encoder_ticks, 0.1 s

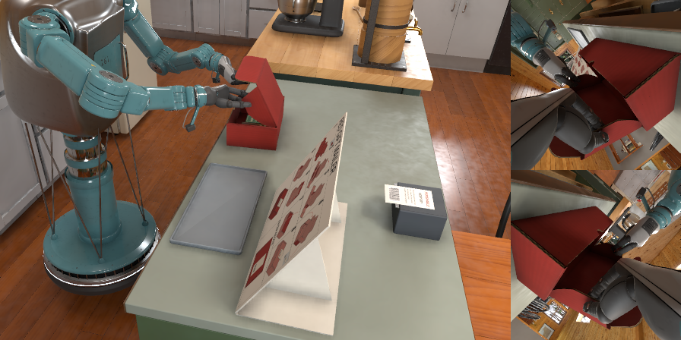R joints 89 40 -111 112 -35 -48 30, 611 -90 144, 99 -11 -7, 11 99 0, 0, tips 15 30 123, 20 42 123, 5 43 123. L joints 30 22 -33 112 11 -30 -68, 609 91 142, 99 10 -7, -10 99 0, 0, tips 15 -29 124, 20 -42 123, 5 -42 123. Torso joints 260. Base. Camera 788 -1330 739, -10 82 -56, 99 14 4
3066,2506,787,3318,1649,1503,2385,0,15,30,123,20,42,123,5,43,123,2386,2301,1674,3321,2170,1710,1274,0,15,-29,124,20,-42,123,5,-42,123,260,0,0,2048

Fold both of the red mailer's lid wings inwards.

3062,2507,787,3320,1646,1502,2386,0,18,46,118,19,32,118,5,40,122,2380,2300,1675,3324,2166,1709,1274,0,17,-46,118,19,-33,118,5,-40,122,260,0,0,2048
